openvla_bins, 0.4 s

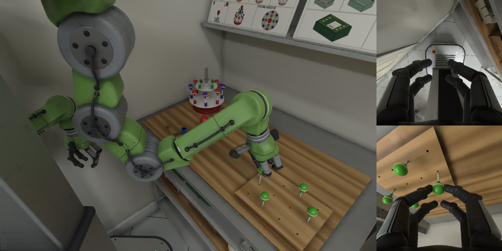R 244 127 657, 39 67 63, -27 -57 78, 19, tips 18 -18 147, 18 16 147, -18 10 145, -18 -11 144. L -394 143 836, 5 80 60, 100 -1 -7, 29, tips 18 23 147, 18 -22 146, -18 -22 146, -18 22 146. Base. Camera 619, -6 -80 -60

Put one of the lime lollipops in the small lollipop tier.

120 83 134 126 118 120 8 128 128 128 128 128 128 128 128 128 128 128 128 128 128 128 128 128 128 59 128 128 128 128 128 128 128 128 128 128 128 128 128 128 128
